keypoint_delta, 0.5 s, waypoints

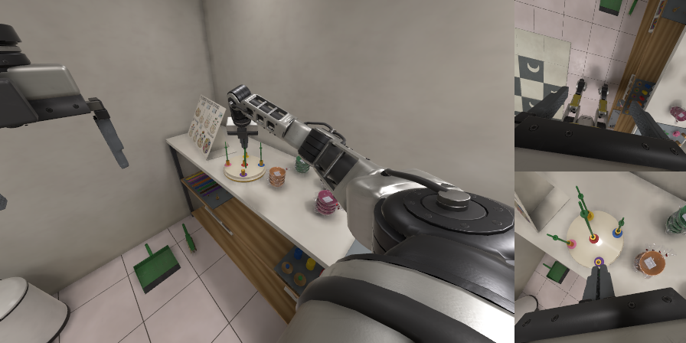R -51 309 637, 1 93 38, 100 0 -2, 2. L -247 132 179, 0 100 0, 71 0 71, 110. Base. Head -45 35. Camera 504, 0 57 82, 100 0 0

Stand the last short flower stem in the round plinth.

R498504502504499501495499501 L500500500
